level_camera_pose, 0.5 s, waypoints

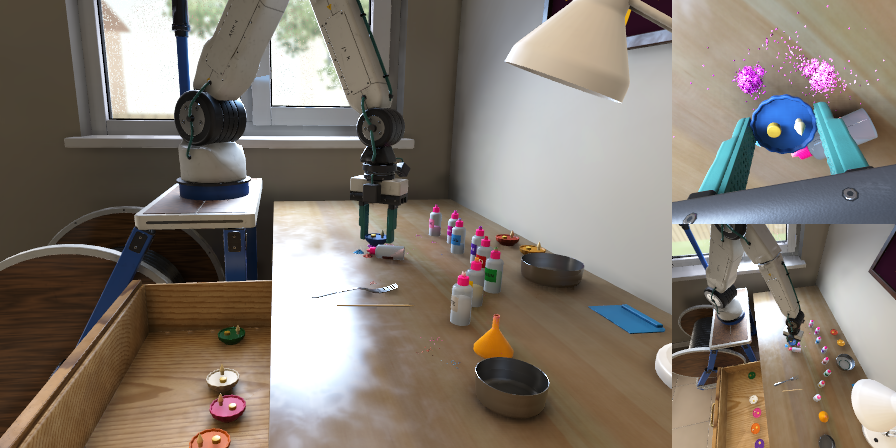R 90 259 953, 0 100 0, 87 0 -48, 49. Camera 1046, 0 24 97, 100 -1 0
R523565488500600500587500452049

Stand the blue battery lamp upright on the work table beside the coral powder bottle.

R522569488500600500587500452043
